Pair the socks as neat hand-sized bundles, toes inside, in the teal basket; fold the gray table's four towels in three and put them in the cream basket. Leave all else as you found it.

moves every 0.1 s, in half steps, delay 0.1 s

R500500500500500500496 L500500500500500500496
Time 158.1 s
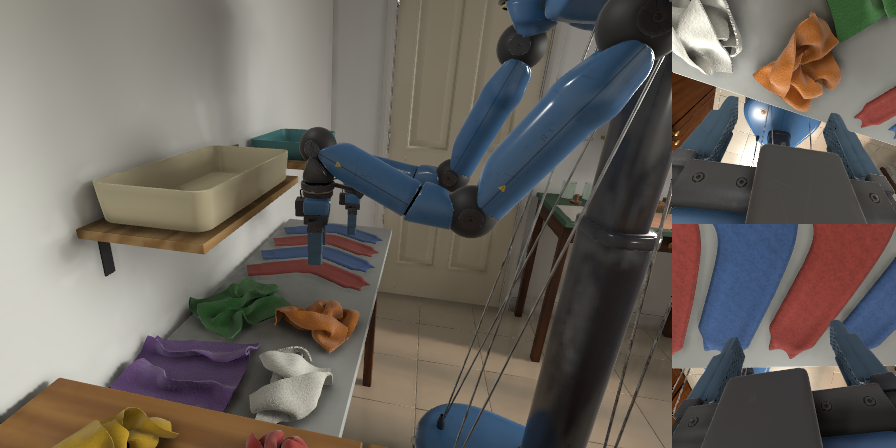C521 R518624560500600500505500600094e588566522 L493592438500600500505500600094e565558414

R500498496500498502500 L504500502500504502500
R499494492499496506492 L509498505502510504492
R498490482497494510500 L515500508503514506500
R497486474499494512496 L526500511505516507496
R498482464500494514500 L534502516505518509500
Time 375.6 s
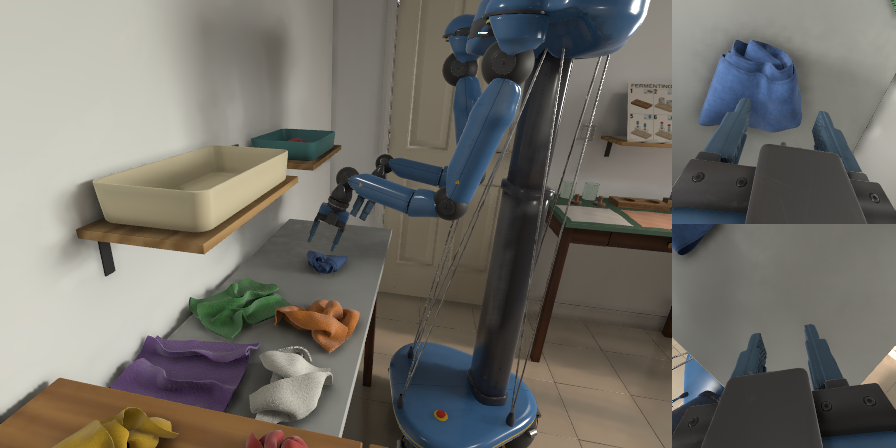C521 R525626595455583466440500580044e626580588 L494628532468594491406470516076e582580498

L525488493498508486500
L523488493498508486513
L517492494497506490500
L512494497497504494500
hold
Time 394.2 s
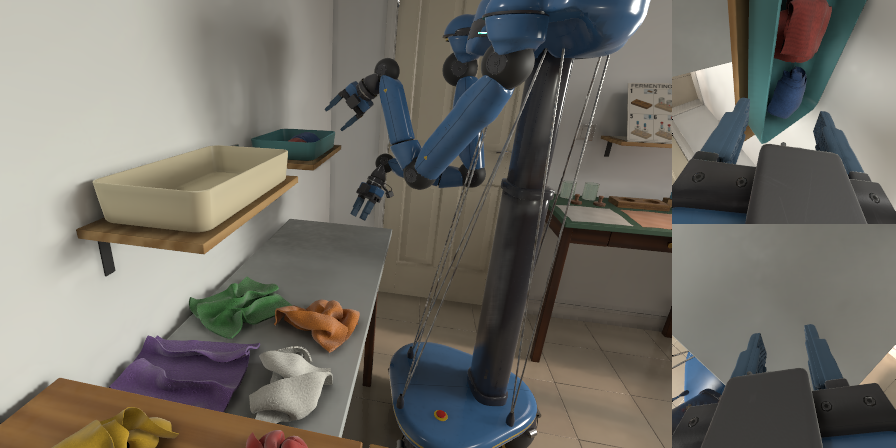C521 R525626595457584468440500580044e626580589 L502535575436565540437425520071e566568523

R509490489505500493504 L514550450478522505500
R508488487505500493500 L512554448476522505500
R508488485505500493500 L510556448476522505497
R508488485505500491500 L508558449478522505500
R508490485505500491500 L506558449478522505500
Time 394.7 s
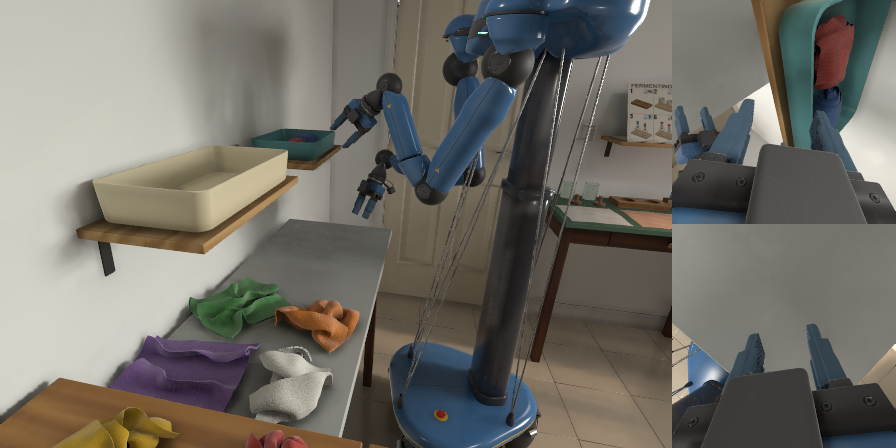C521 R527622591463589472440500580048e627580591 L505552560441571538449430551062e575576509

R508490485505500493500 L506556451478522505500
R508490483505500493503 L506552453478522503497
R506490483505500493500 L504550453480522500500
R506490483503502494500 L504550451480522498500
R508490479503502496500 L504552449477524495500
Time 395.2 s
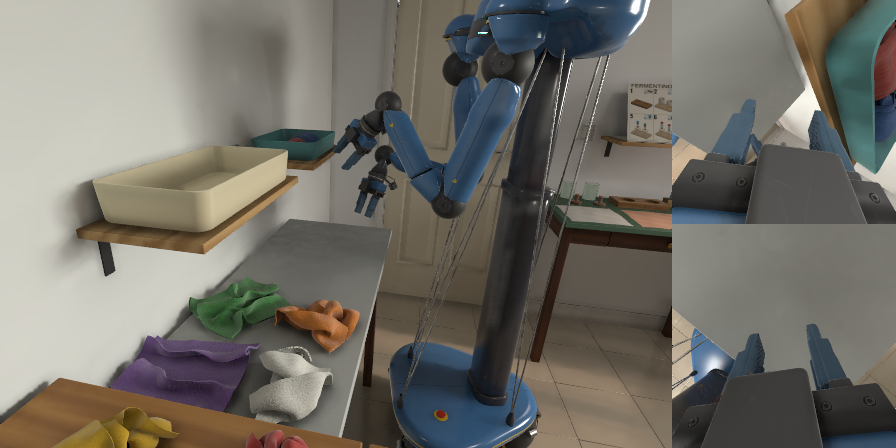C521 R529620587468592477440500580051e626580594 L506565548447577536463441571059e584580498

R507490477503502496500 L503554445477524493500
R507490475503504494500 L503556443477524493500
R507490473503504494500 L503558443477526493497
R509490471505502493500 L503558441475526493500
R509490471503502494500 L503560441475526493500
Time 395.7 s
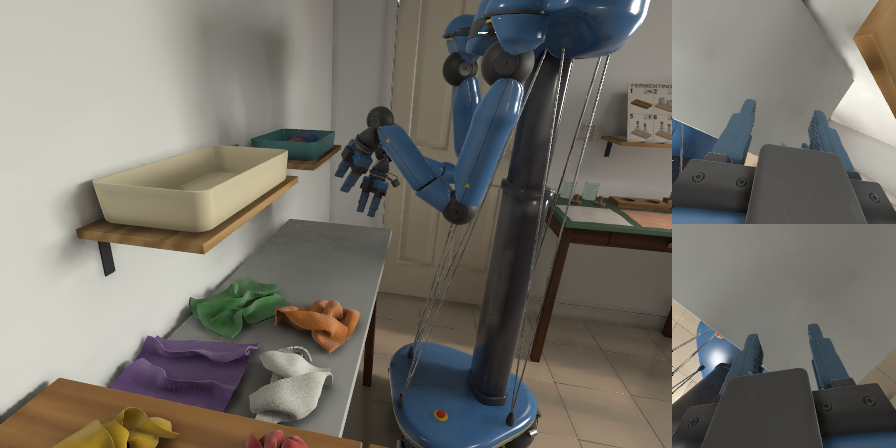C521 R531617580473594481443500582051e624580597 L507581532460587530480460589059e588581492

R509490471503502494500 L501558441477526493500
R507490471503502494500 L499556444477526493500
R507490471503502494500 L499552446477524493500
R507490473503502494500 L500550448477522495497
R507490473503502496500 L500548450479522494500
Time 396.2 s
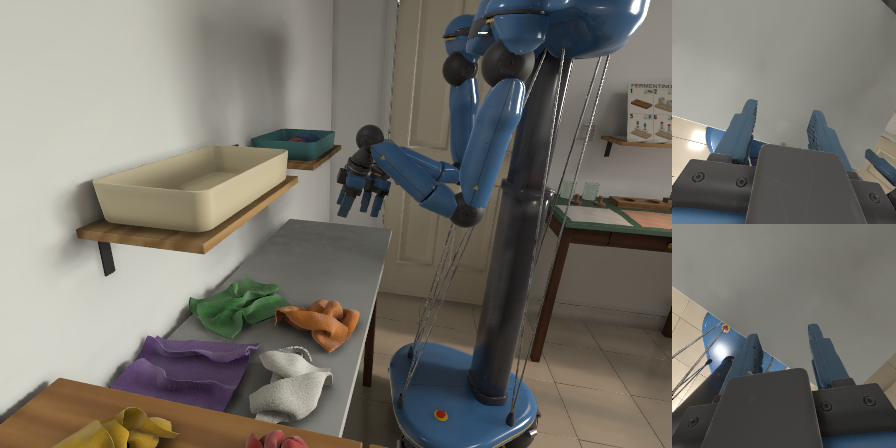C521 R533615572478596485444500583051e620581599 L507596517472594518501482598053e591582490

R507492475503502496500 L501542456481520494500
R508494479502502496500 L501536460483518496500
R504494481502502496500 L500532466486514498500
R502494486 L499528472490512497500
R503496488 L500520480492510497497
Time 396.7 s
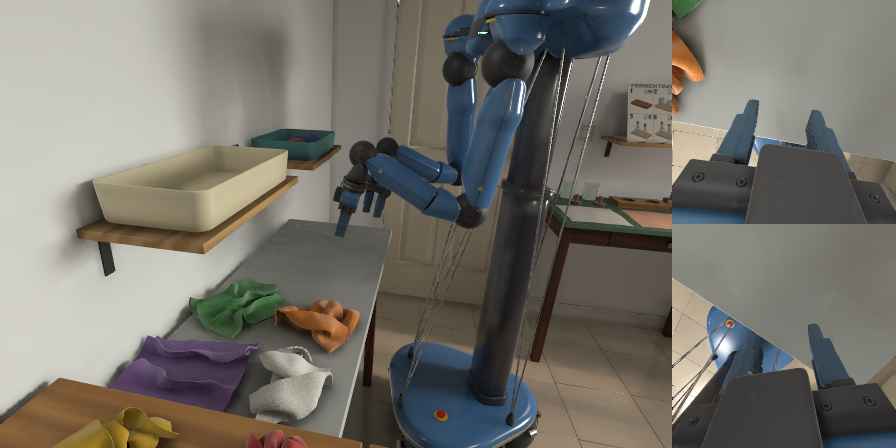C521 R535613565482598488446500584051e616582600 L507608505479597507519497598053e592582489

R503498492500500498500 L500512486494506499500
L499506492
hold
hold
hold
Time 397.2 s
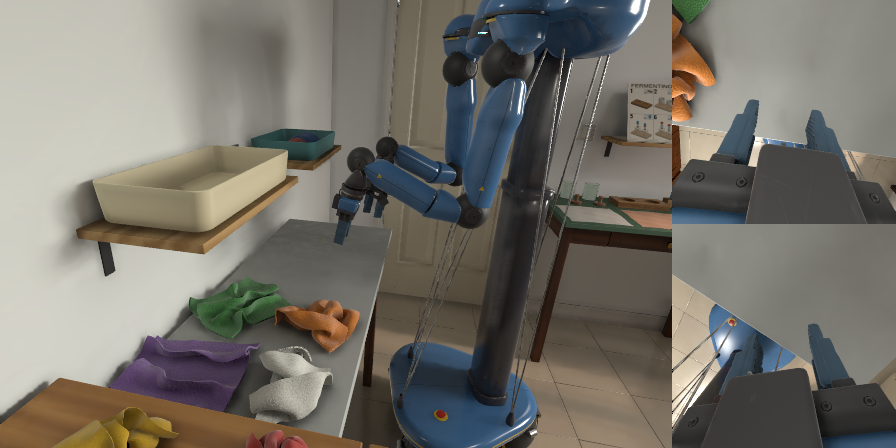C521 R535612564482598488446500584051e615582599 L507610503480598505522500598053e593582489

hold
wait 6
B500502500
B499506498
L500500500 B499513496
B498520495
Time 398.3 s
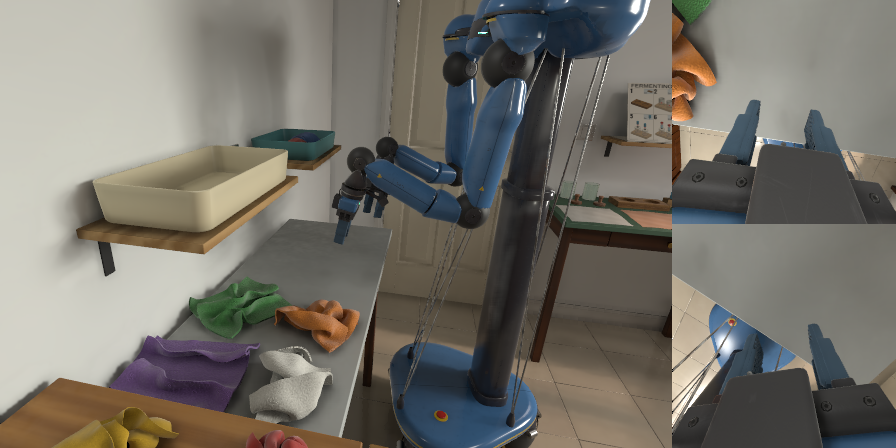C521 R535612563482598488447501585051e616582597 L507610501479598504522500598050e592582486

B498527493
B497533491
B497539490
B497543489
B497547488
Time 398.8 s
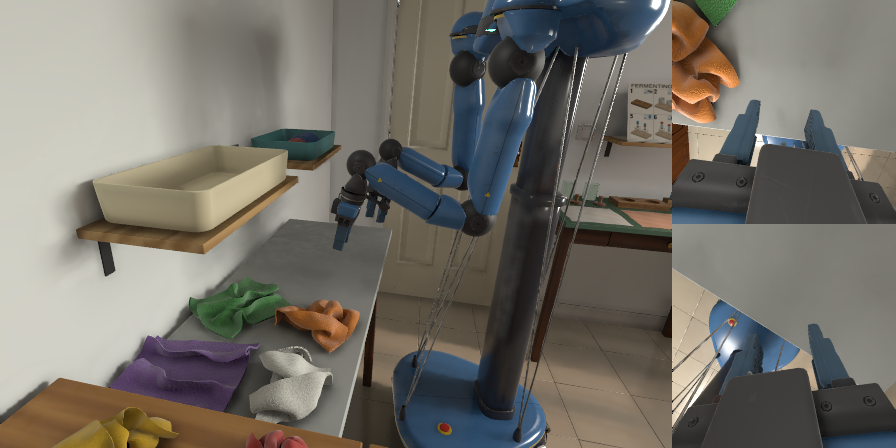C521 R537612546482598489450501586051e618582578 L506610486480598505526500597050e591582468

B496550487
B496553486
B496554485
B496555485
B496555485
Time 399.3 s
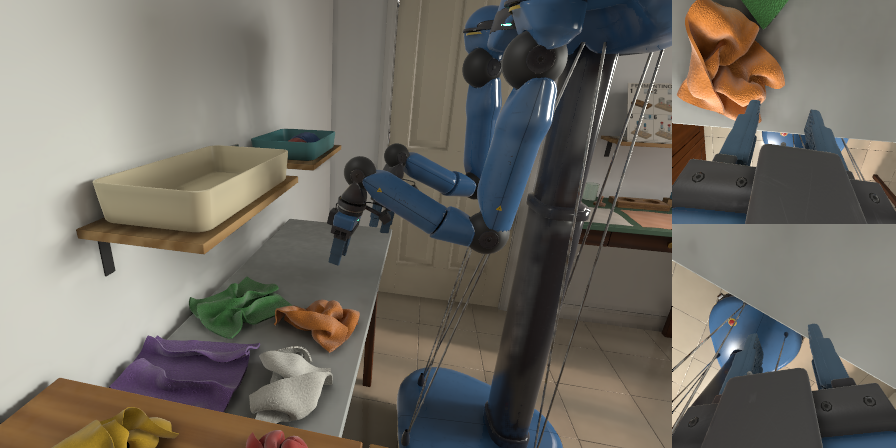C521 R538612521481598490455500589051e621582548 L504610463480598507531500595050e588582441

B496554486
B496552486
B496549487
B496545488
B497541489
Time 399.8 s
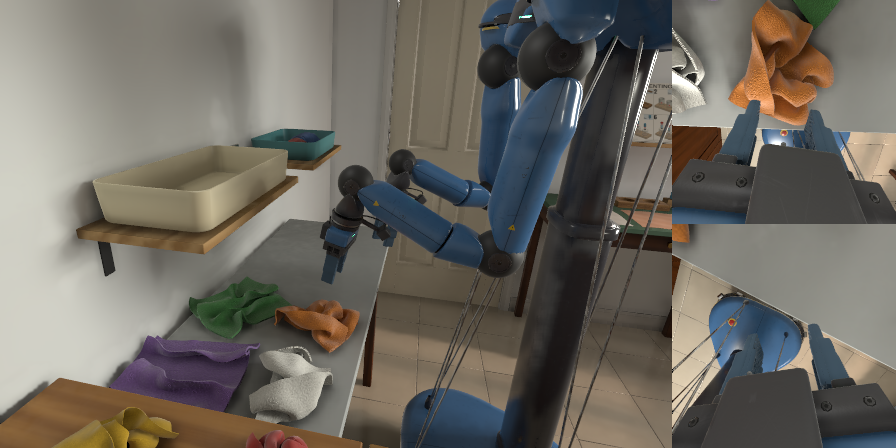C521 R537612499481598491459500591051e621582520 L500610442480598508535500594050e583582415

B497536490
B498530492
B498524494
B499517496
B499510497
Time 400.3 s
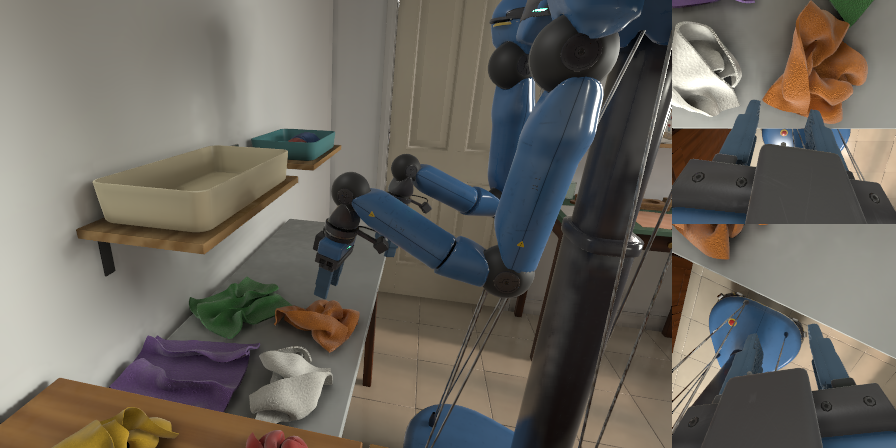C521 R536612484481598492462500592051e621582505 L498610429481598508538500592050e580582400

hold
hold
hold
hold
hold
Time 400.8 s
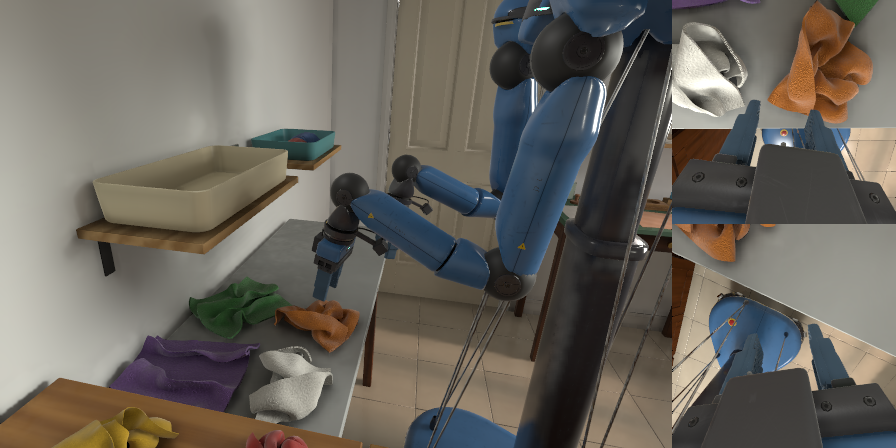C521 R536612484481598491462501593051e621582504 L498610429481598508539500592050e579582399

hold
R500504498 L500506498
R500518500e500518500 L500518500e500518500
R500536502e500536500 L502534502e500536500
R500546502e502544500 L500546502e502544500
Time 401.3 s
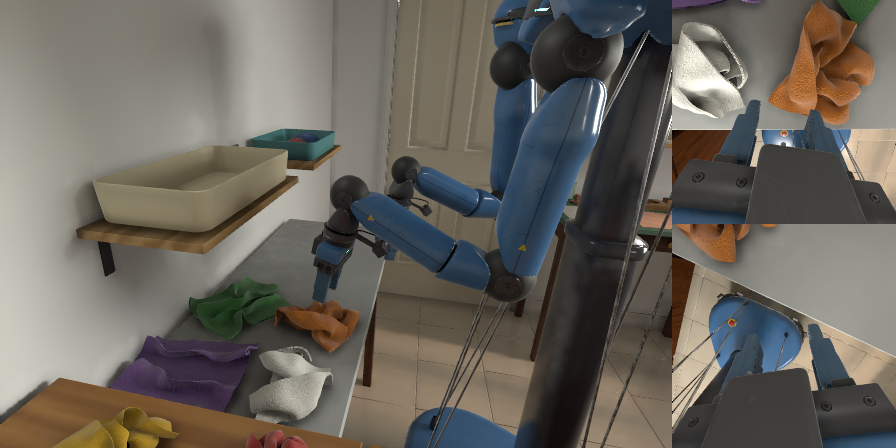C521 R536616483481598492462500593051e621585504 L498613428481598508539500592050e580586399

R500548500e504540502 L500548500e502542500
R500544500e502540500 L500544498e502540500
R500534500e498540500 L500534500e498540500
R500520500e496534498 L500520500e496534502
hold
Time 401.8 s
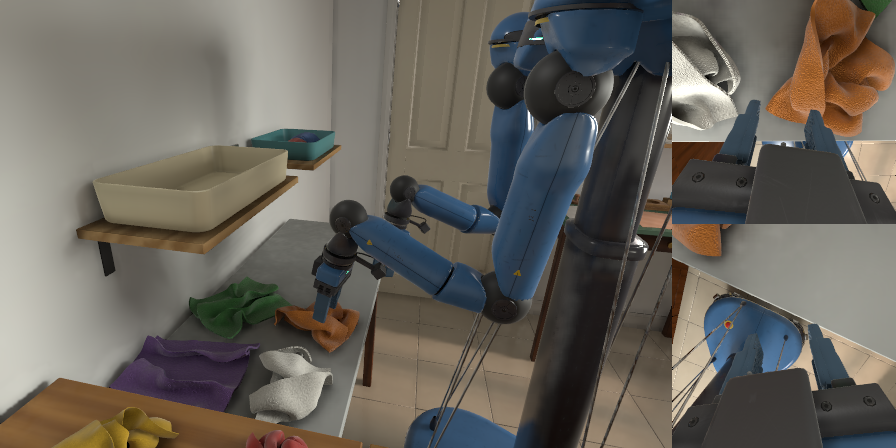C521 R536627484481598492462500593051e621596504 L498625428481598508539500592050e580597399

hold
hold
hold
hold
R500500496500504500500 L498500500502510502500
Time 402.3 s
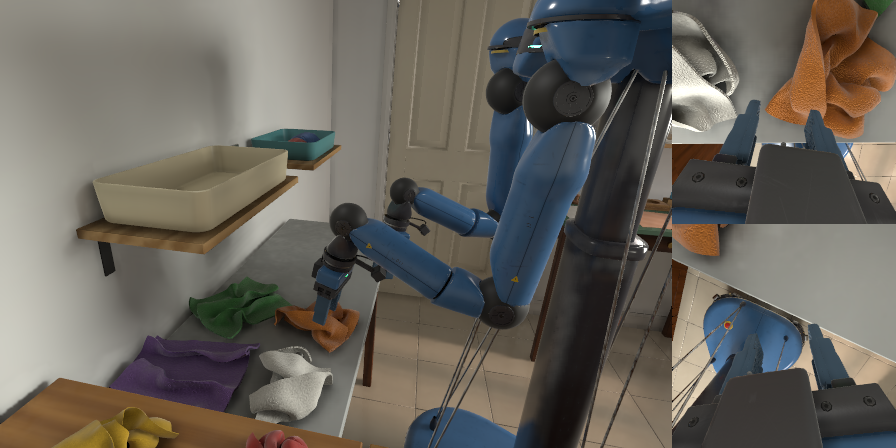C521 R536627484481598492462500593051e621597504 L498625428481598508539500592050e579597399

R495498491500508500503 L494498501504518503500
R490496483500510500500 L488498501505524505500
R485494478500514500504 L482496500505528505500
R481492472500516500500 L478496501505530505500
R478494468500516500503 L474496501507532505500
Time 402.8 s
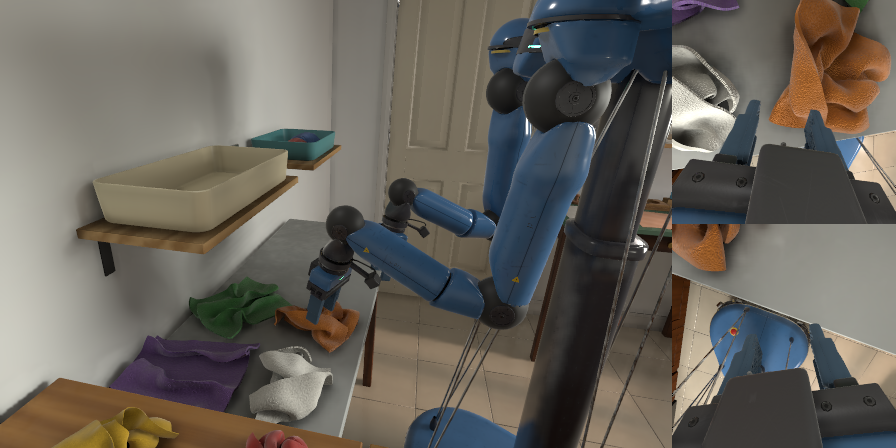C521 R532626478480598494474500597056e616597503 L493624428479596518562498579050e578597399

R477494462500518500500 L472496501507534507500
R475492461500520500500 L470496502507536507500
R473492459500520500500 L470496502507536507500
R473492457500520500503 L470494502507534507500
R473494457500522500500 L470494504507534507500
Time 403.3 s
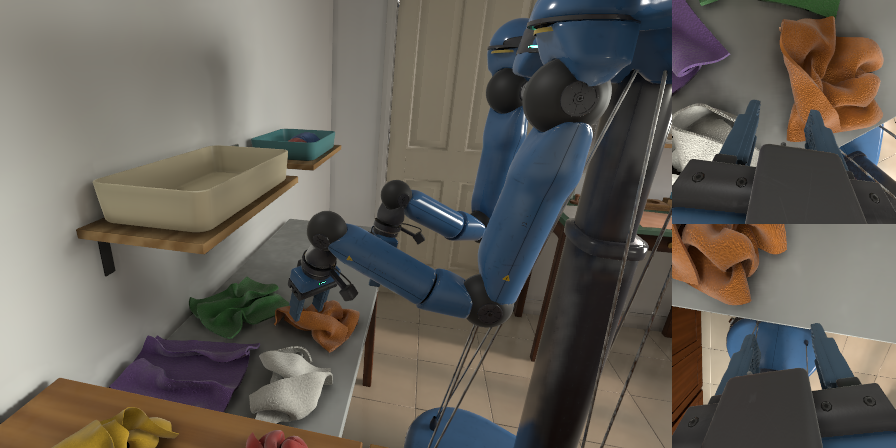C521 R526624467479598498491500600059e605597499 L485623429481593531583498556050e571596399

R473496459500522500500 L470496506507534507500
R473498461500522500500 L473498507509532505500
R471498461500522498504 L475500509511530505500
R469500457498526498500 L473504509513530505500
R466502452498528498500 L471506512517530504500
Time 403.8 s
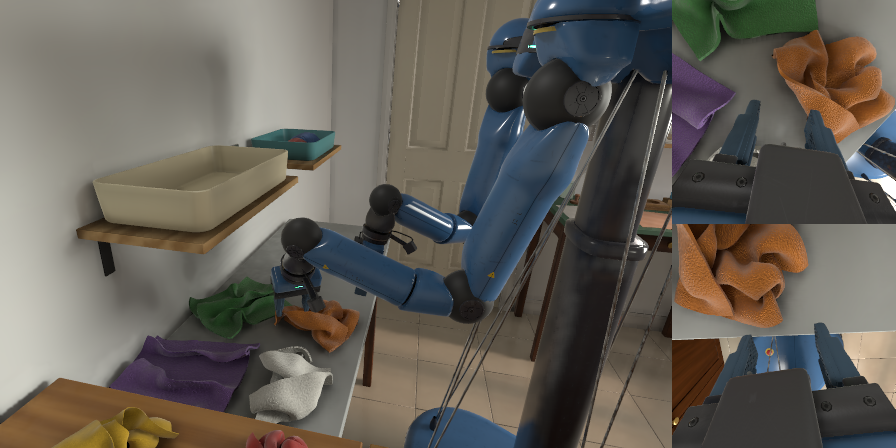C521 R517624455481598504517500598063e594595492 L477623431489588546597499525050e561593399

R463504448498530496500 L469508514519530504500
R462504450498532496504 L469512514519530504500
R464504454500530496500 L471512512516528502500
R469504461500526498503 L477510509512524503500
R478502470498518498500 L483506508508518503500
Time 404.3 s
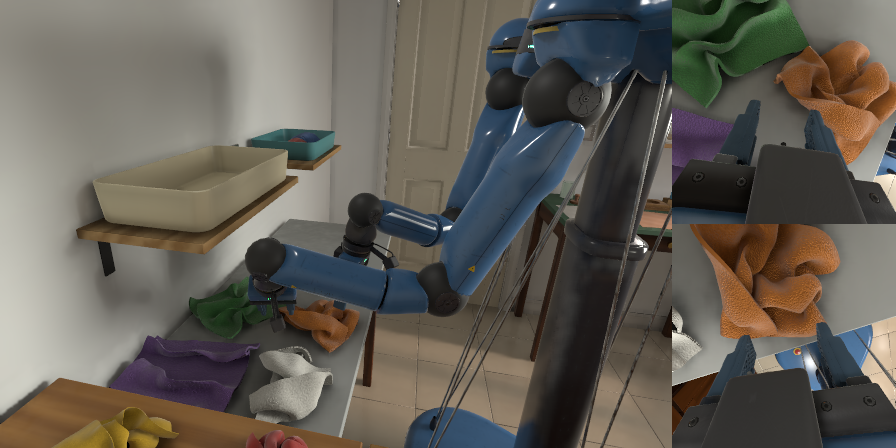C521 R508625443485599508542499591070e580589481 L470626434501581559600499500050e549589398

R488502481498512498500 L491504505506510501500
R495500491 L496500502
hold
L500500500500500500500
hold
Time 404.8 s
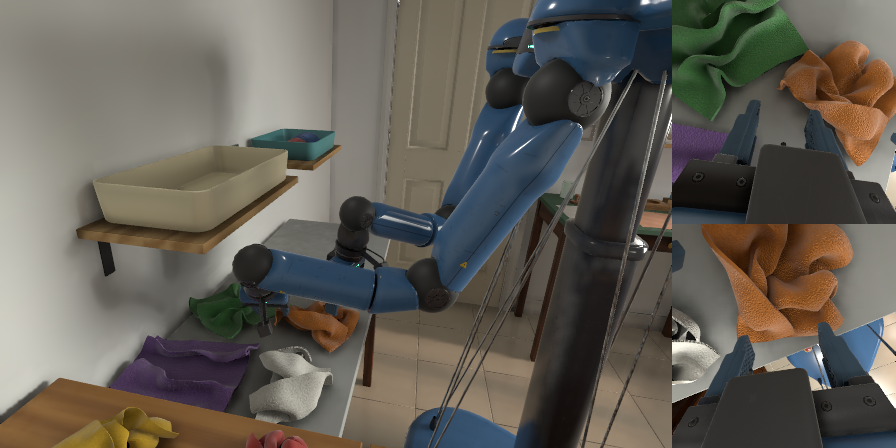C521 R506626440487599507547500588070e578588479 L468627435503579562600500495050e546587398

hold
R498502500500492500495 L498502504502504500493
R496506498500484500490 L497508510504508500486
R496510497500478498500 L492514517506508499500
R495512495500476498489 L490518521506508499479
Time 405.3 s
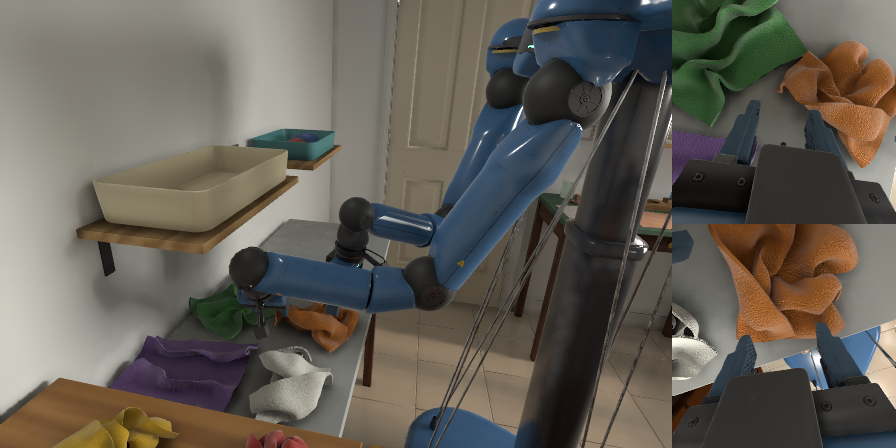C521 R505627440487599506537499593060e578588480 L467629437506577564600499491038e543586398

R493514495498478500500 L489520524506508501500
R493516495498482500497 L491522523504508502495
R498516496500488498500 L492520519502506500500
R498516498500492500500 L498518516
R500516500 L500516514502500500500
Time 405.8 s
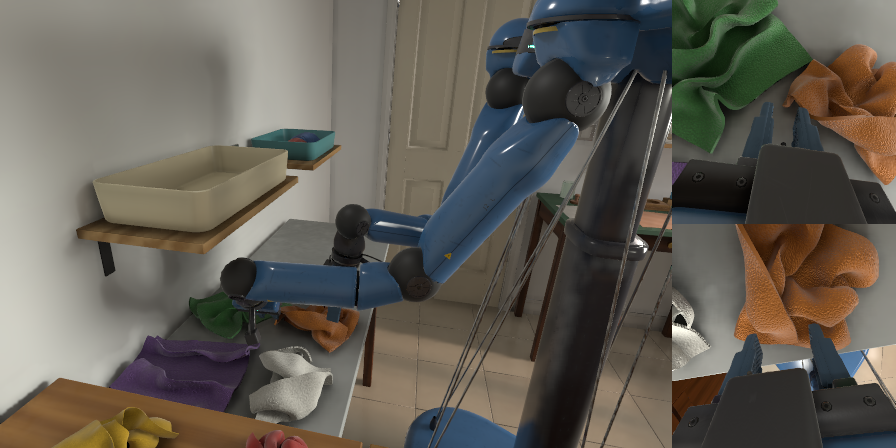C521 R504632439486599503523500597052e578588480 L465635443510575566599500485024e538583400

R502516500 L502514514
R500516500 L502514514
R500518500 L504516514
R500518502 L502516514
R502518500 L502514514
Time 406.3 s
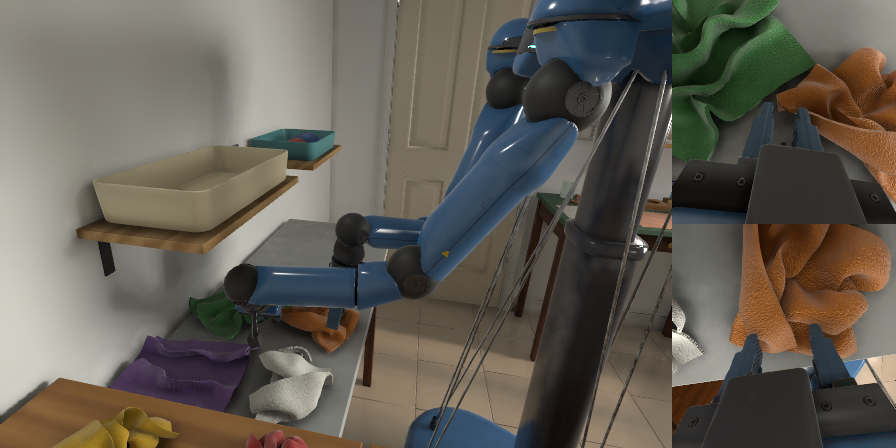C521 R504637439486599503522500597052e578588480 L465639447510574566599500485024e538583401

R502516500 L503512512
R500514500 L503512510
R500512500 L503510510
R500512500 L501508508
R500508500 L501504506
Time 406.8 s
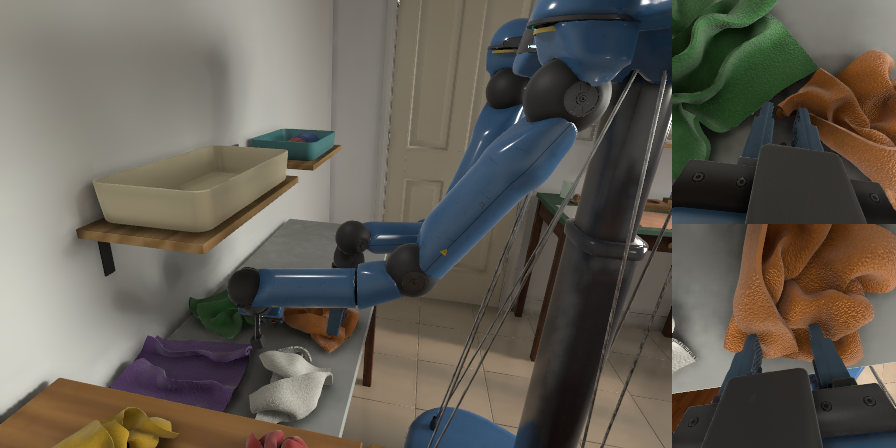C521 R504641439486599503522500597052e579589481 L466642450510574566599500485024e538582402

R500504500 L500502504
hold
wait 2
R500500500500500500490 L500500500500500500494
R502500500500500500490
R502500500500500500490
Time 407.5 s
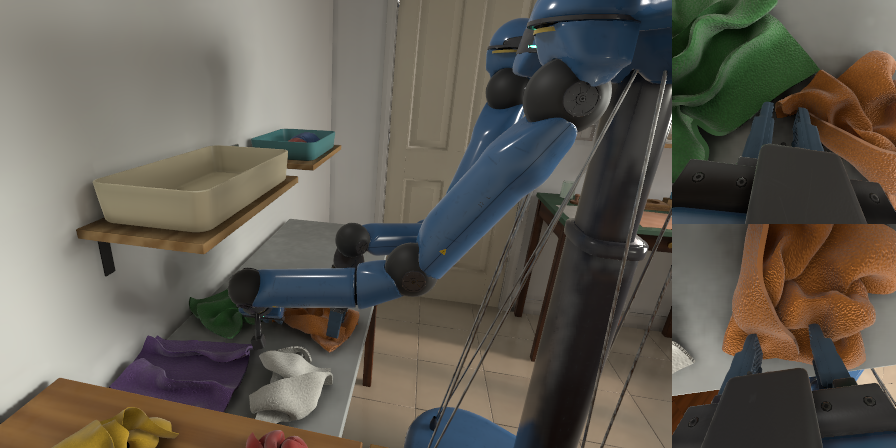C521 R504641439486599503522500597047e579589481 L466643450510574566599500485024e538582402

R502500500500500500490
R500500500
hold
hold
hold
hold
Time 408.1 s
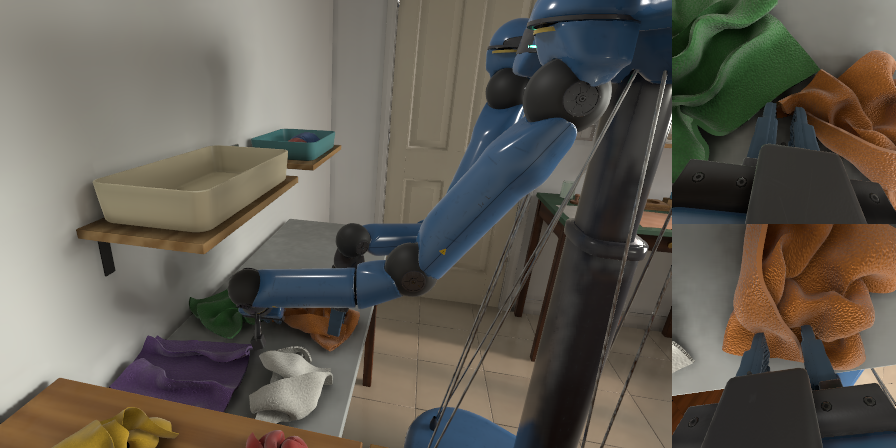C521 R504641439486599503522500597037e579589481 L466643450510574566599500485018e538582402

hold
R500500500500500500503
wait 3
R500500502500500500497
hold
R502498500500500500509
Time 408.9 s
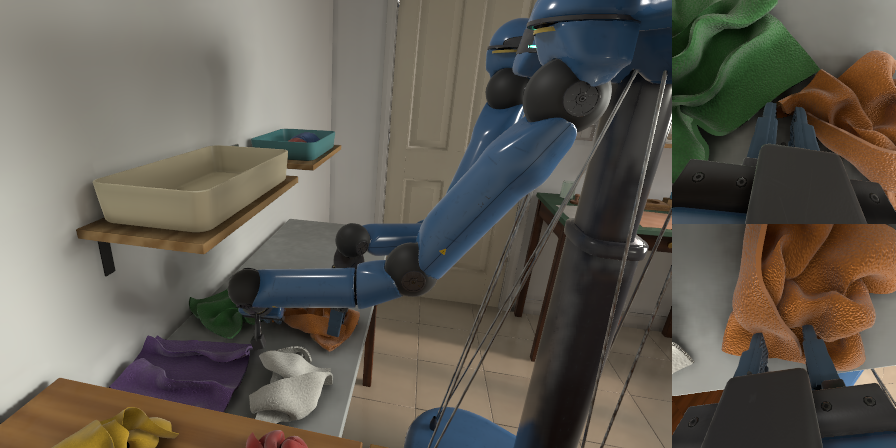C521 R504642439486599503522500597040e579589481 L466643450510574566599500485018e538582402

hold
R500500500
hold
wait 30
R502500500500500500490 L502500502500500500491
R502500500500500500490 L502500504500500500491
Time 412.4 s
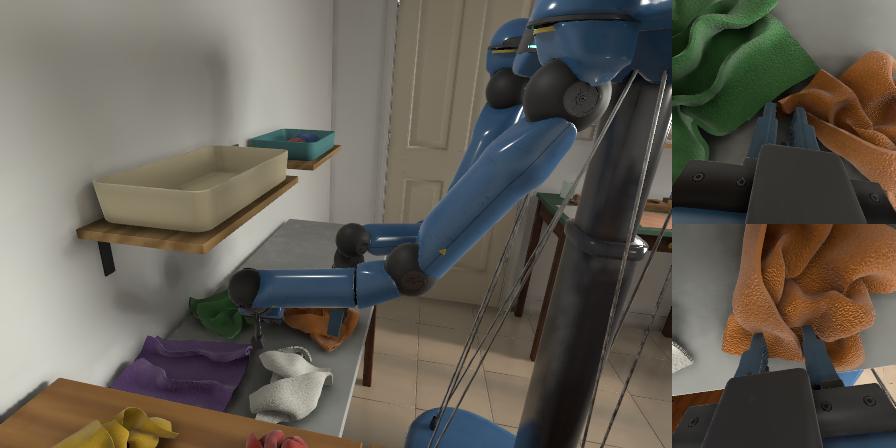C521 R504641439486599503522500597039e579589481 L466643450510574566599500485018e538582402

R504502502500500500490 L502500504500500500491
R504502502500500500490 L502498504
R504502500500500500490 L502498504500500500495
R502500500500500500490 L500500502
hold
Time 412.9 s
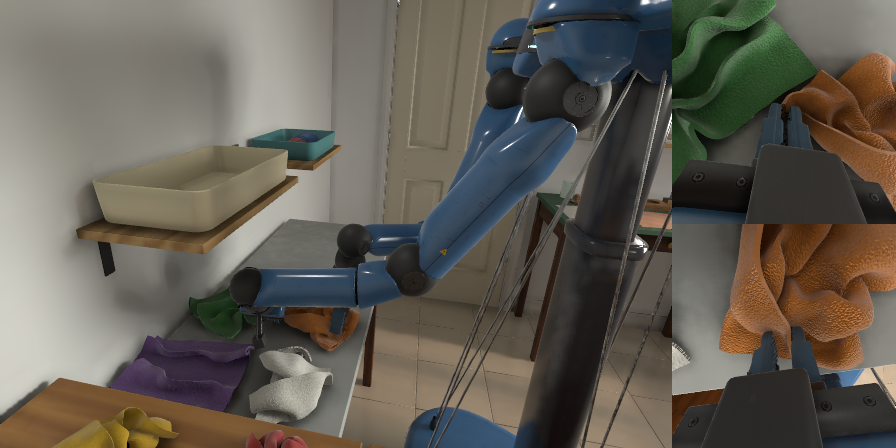C521 R505642439486599503522500597012e580589481 L467643451510574566599500485003e538583403

hold
R500500500500500500494
R502500500500500500494
hold
hold
